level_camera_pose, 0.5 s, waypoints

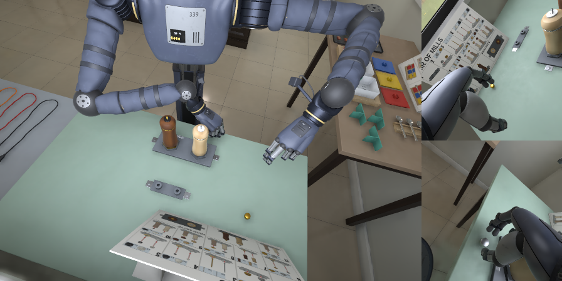R 61 675 495, 0 100 0, 95 0 -32, 33, tips 15 23 124, 23 71 125, 6 70 125, -10 40 66, -21 39 60. L 253 519 319, 0 100 0, 76 0 65, 76, tips 15 -1 124, 24 -92 126, 6 -92 125, -10 -40 66, -22 -39 59. Base. Camera 711, 7 83 55, 100 -9 0
R515669374500600500595500468033t500500500i500500500m500500500r500500500l500500500 L563630330500600500576500565076t500500500i500500500m500500500r500500500l500500500 B500500500

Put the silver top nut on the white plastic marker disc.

R515674374500600500595500468023t501505499i500497500m500497499r500500498l500500499
